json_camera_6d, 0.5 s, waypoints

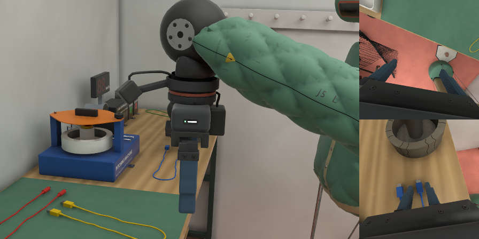R 5 99 1694, 3 64 77, 99 6 -9, 31. L 12 91 581, -3 96 26, 4 -26 96, 110. Base. Camera 572, 3 -96 -26
{"right": {"position": [0.005, 0.099, 1.694], "rotation": [0.100, -0.767, 0.634, 0.994, 0.055, -0.090], "gripper": 0.031}, "left": {"position": [0.012, 0.091, 0.581], "rotation": [-0.999, -0.043, 0.032, 0.042, -0.261, 0.964], "gripper": 0.110}, "base": [0.000, 0.000, 0.000]}

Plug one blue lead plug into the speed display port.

{"right": {"position": [0.004, 0.107, 1.697], "rotation": [0.100, -0.767, 0.633, 0.994, 0.056, -0.089], "gripper": 0.031}, "left": {"position": [0.012, 0.091, 0.581], "rotation": [-0.999, -0.044, 0.032, 0.042, -0.261, 0.965], "gripper": 0.110}, "base": [0.000, 0.000, 0.000]}
